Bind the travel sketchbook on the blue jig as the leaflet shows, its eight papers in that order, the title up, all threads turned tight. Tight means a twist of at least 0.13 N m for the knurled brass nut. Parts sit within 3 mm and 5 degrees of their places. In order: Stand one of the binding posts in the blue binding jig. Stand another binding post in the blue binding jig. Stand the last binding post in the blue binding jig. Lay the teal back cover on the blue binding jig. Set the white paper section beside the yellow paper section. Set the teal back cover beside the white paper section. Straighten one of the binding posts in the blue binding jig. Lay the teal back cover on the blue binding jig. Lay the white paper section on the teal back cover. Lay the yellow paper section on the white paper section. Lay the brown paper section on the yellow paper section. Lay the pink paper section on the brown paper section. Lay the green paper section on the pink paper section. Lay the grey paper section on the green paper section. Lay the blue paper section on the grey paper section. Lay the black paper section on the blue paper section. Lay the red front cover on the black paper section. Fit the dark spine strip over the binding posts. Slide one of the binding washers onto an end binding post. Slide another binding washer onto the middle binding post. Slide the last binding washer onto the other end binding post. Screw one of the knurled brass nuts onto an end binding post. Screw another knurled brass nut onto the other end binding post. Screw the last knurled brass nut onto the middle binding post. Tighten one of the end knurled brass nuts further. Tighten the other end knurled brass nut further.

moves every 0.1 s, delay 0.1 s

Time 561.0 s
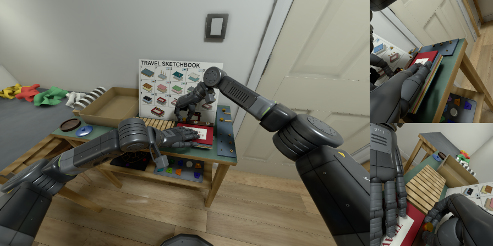C544 R500593355495600500401495512012t515533624i524560625m506559625r490540565l479539559e574558296 L495604318509599508422512438030t556396575i527357597m504346602r482355598l460377585e400585282 E504533

R500499499499532500500i498490497m499492496r500500497l501501497e525492494
R501499500498545500500t503521492i498489496m500491496r500500497
R500499499498548500500t504519493i498490496m500492496r500500497l500500498
R500499500498548501500t506519493r500500497l500500498
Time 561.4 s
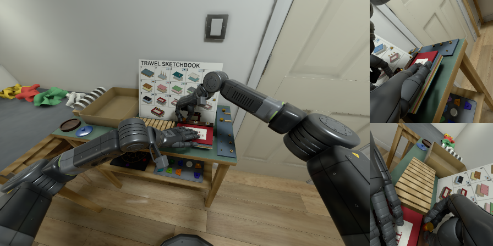C543 R500593355496600500410496544009t512535624i524559625m505559624r490540561l479540555e581555294 L495604318509599508422512438030t556396575i527357597m504347602r482355598l460377585e400585282 E504533

R500499500498548500500t509521492i497490496m500490495l500500498
R500499501498537501500t511524490i497489496m500487494r500501498l500501498 Lm500522519
R500498501499521501500t512525489i497487495r499501498l500501498
R500498500t514526489i497486495m499487494
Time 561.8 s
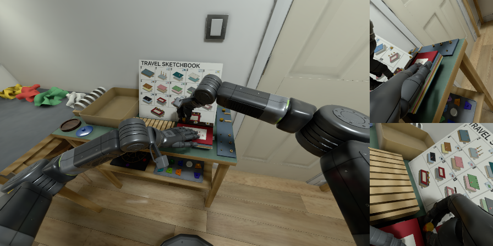C543 R500593355496600500449498586008t508536623i524559625m506559624r491540558l479540553e583549294 L495604318509599508422512438030t556396575i527357597m504346602r482355598l460377585e400585282 E504533

Rt514526489i497485494m499489495r499501499l500501499
Rt515526489m499490495l500501499
Rt511519493i497489496m500494497 Lm500522518
Rt503506498i499497499m500498499
Rt500499500i500501500m500501500r500499500l500499501
Rt500499500i500501500m500502500
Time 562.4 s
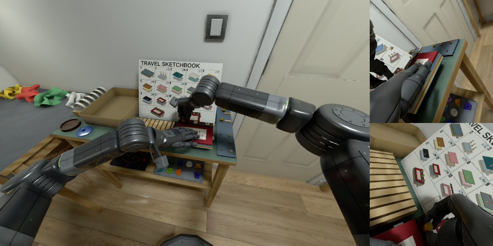C543 R500593355495600500455498589009t508535623i525560625m506557624r490541557l478541551e583549294 L495604318509599509423512438030t556396575i527357597m504347602r482355598l460377585e400585282 E504533

R499499499500496500500t501501500i500499500m500500499
R500499499501481500500t501500500i499500500m500501500
R500499499501465500500t501497500i500504500m500504500
R500499499502455500500t501496499i500505499m500505500
R500499500502453500500i500505499m500505500
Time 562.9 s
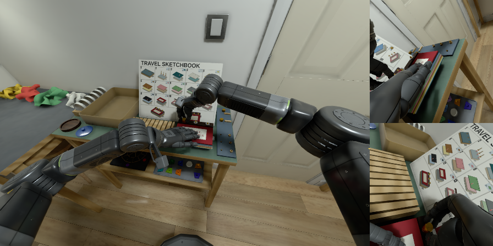C543 R500593355495600500437497577013t508533623i524562626m505559624r490541557l478541552e584551294 L495604318509599509422512438030t556396575i527357597m504347602r482355598l460377585e400585282 E504533

R501499500503452500500t501498500i500502500m500502500r500500502l501500501e482513505
R501499500503452500500t503499501m501501501r500500504l500500503
R501500500502466501500t505499502m501501501r500499504l501499503 Lm500521518
R500500499501483501500t504499501i499499500r500500506
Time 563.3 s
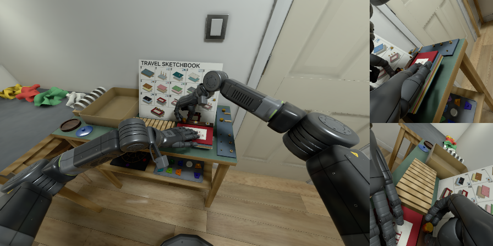C543 R500592355495600500404496526020t510530623i524566625m506564624r490540559l478541553e578556295 L495604318509599509422512438030t556396575i527357597m504347602r482355598l460377585e400585282 E504533

Rt503499501l501498503
R501499499
Rr500500502l501499503
Rt501505500i500496500m500496500r500500502l500500503
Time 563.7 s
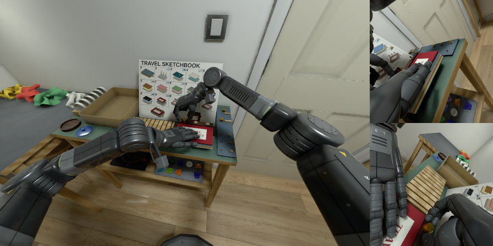C543 R500593355495600500401495512022t514528624i523565625m506565625r490540564l479538557e575557296 L495604318509599508422512438030t556396575i527357597m504347602r482355598l460377585e400585282 E504533

hold
Ri500496500m500496500l500501501
Rt500499500i500496500m500496500
Rt500499500i500495500m500501500
Rt501510497i499496498m500497498r500500499
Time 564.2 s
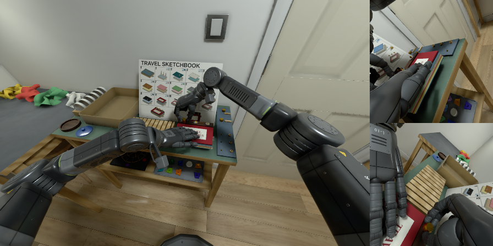C543 R500593355495600500401495512015t515531624i524561626m506561625r490540566l478539559e575557296 L495604318509599508423512438030t556396575i527357597m504347602r482355598l460377585e400585282 E504533

Rt502521493i498492497m499492496r500500497l501500497
Rt502523492i498491496m499490496
R501499500500507500500t502519494m499492497r500500497
R500499500499522500500t502519493r500500497l501500498
R500499500499535500500m500492497l501500498
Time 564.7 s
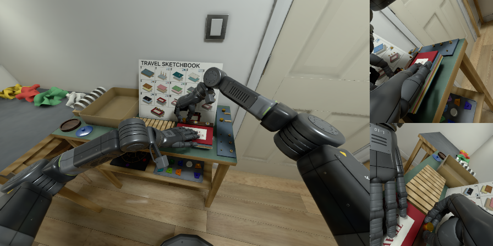C543 R500593355495600500401495514011t515534624i523560625m506559624r490540563l479539557e575557296 L495604318509599508423512438030t556396575i527357597m504347602r482355598l460377585e400585282 E504533

R500499499498542500500t503520492i498490496r500500497l500500498e524484494
R500498499499536500500t505522492i498489496m500490496r500500497l500500498
R500498500499521501500t507525490i498488495m500488494l500500498
Rt510526489i498488495m500487493r500501497l500501498
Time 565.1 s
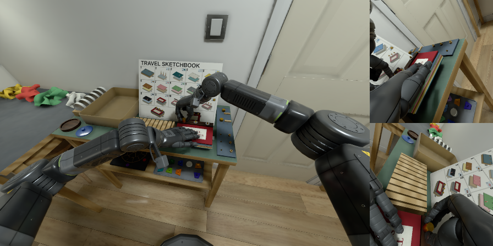C543 R500593355495600500418496557009t510535623i524559624m506560625r490540560l479539554e583552294 L495604318509599508423512438030t556396575i527357597m504347602r482355598l460377585e400585282 E504533

Rl500501498 Lm500522519
Rt511526489
R500498500500501500500t512526489r500501499l500501499
R500498500500507500500
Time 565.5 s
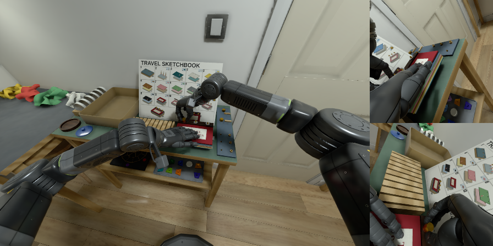C544 R500593355495600500422496563009t510535623i525558624m507560625r490541557l478540552e584552294 L495604318509599508423512438030t556396575i527357597m504347602r482355598l460377585e400585282 E504533

R500498500499515500500
R499498500499520500500t512527488m498486493r499501499l500501499
R499498500499522500500
R499498500499522500500e495488501
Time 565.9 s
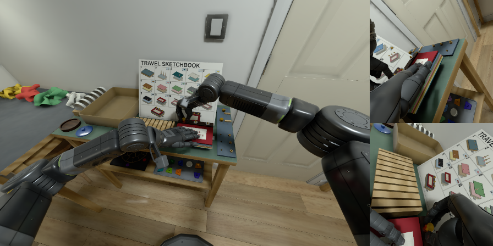C544 R500593355495600500435497576009t510535623i525558624m507560624r490542556l478542551e584550293 L495604318509599508423512438030t556396575i527357597m504347602r482355598l460377585e400585282 E504533

R499498499499521500500t514526489i496488496r500501500
R499498500499515500500
Rt516526488i496488495
Ri497486494m500490495
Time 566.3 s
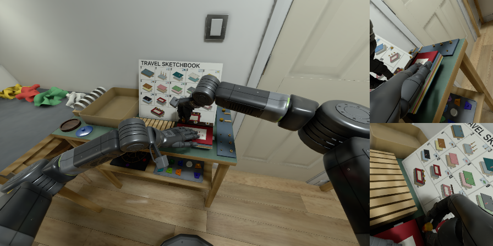C543 R500593355495600501454497589007t510536623i524560625m505556623r490543556l478542551e583546294 L495604318509599509423512438030t556396575i527357597m504347602r482355598l460377585e400585282 E504533

hold
Rt516526488i497485493m500493496 Lm500521518
R497498498
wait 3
Rt517526488i497484494
R500499499500500500500 Lm501521518
hold
hold
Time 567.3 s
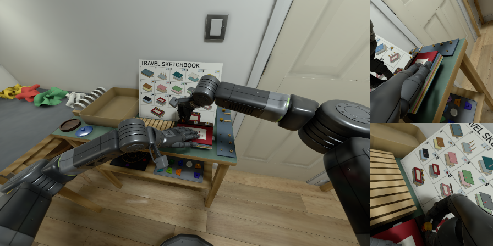C544 R501593355496600501455497589006t512536623i525561625m506554622r490543556l478542551e583546294 L495604318509599509423512438030t556396575i527357597m504347602r482355598l460377585e399585282 E504533

Rt516526488i495482492m500496499
hold
R497499499t509514496i498490497m500499500
R495498497t499500500i502499500m500502500 Lm500521518
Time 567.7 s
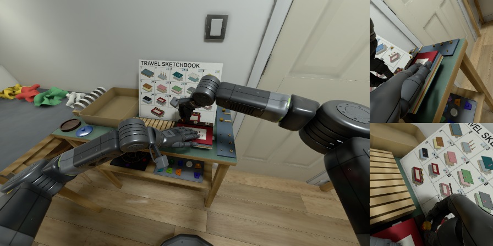C544 R501593356496600501455497589005t514536623i522562625m506551621r490543556l478542551e583546294 L495604318509599509423512438030t556396575i527357597m505347602r482355598l460377585e399585282 E504533

R494498497499500501500t499499500i502500500
Rt500499499i501501499m500504500
Rt501499499i501502499m500504500
R496499497499499500500t501498500i501503500m500505501
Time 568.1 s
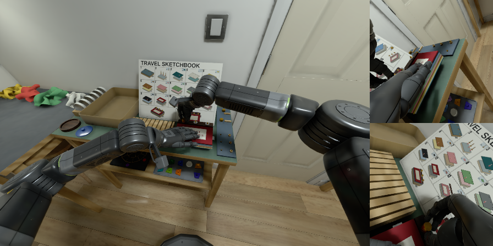C544 R501593355495600501455497589009t511534623i525563625m505553620r490543556l478542551e583546294 L495604318509599509423512438030t556396575i527357597m504347602r482355598l460377585e399585282 E504533

Rt503495501i500504501m500510503r500499502l500499503
Rt504494501i499502500m501513504r500498506
Rt503496501i499500500m501514505r500499505l501498506
Ri499500500m501506503r500499503l501499503
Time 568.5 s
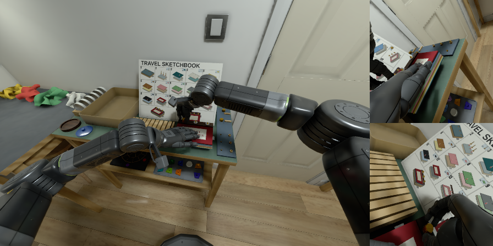C543 R500592355495600500455498589022t514528624i525566625m506565624r490541560l478541553e583546294 L495604318509599509423512438030t556396575i527357597m505347602r482355598l460377585e400585282 E504533

Rm500500501r500500502l501498503
R502500499m500497500r500500502l501499503
Rr500500502
Rr500500502
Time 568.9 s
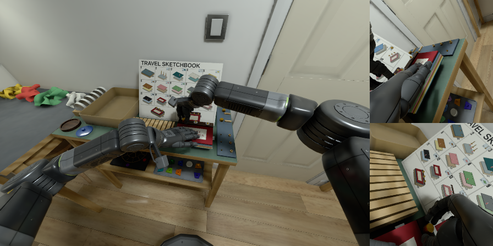C543 R500593355495600500455498589024t515527624i524566625m506567626r490541563l479539558e582546294 L495604318509599508423512438030t556396575i527357597m505347602r482355598l460377585e400585282 E504533

Rr500500502l500500501
Rl500500501
Rr500499501
R501499500t500503500i500497500m500497500r500499501
Rt500505500i500495500m500495500
Rm500494500
Rt500504500i500495500m500494500
